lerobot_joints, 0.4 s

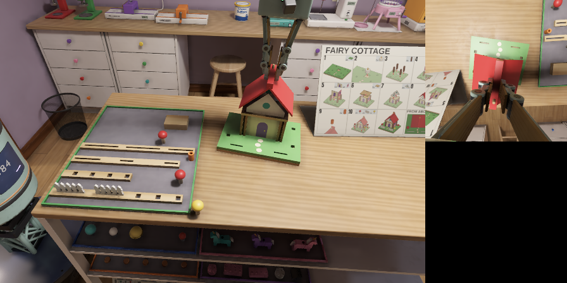R joints -10 44 73 6 61 109, 946 193 240, 2 9 -100, -98 20 0, 17. Torso joints 50. Camera 806 -521 578, -3 75 -66, 100 6 2
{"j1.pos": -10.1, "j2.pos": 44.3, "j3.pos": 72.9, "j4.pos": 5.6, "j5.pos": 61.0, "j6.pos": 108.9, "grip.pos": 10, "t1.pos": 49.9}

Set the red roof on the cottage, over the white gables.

{"j1.pos": -10.1, "j2.pos": 44.8, "j3.pos": 73.8, "j4.pos": 5.7, "j5.pos": 59.6, "j6.pos": 108.7, "grip.pos": 0, "t1.pos": 49.9}
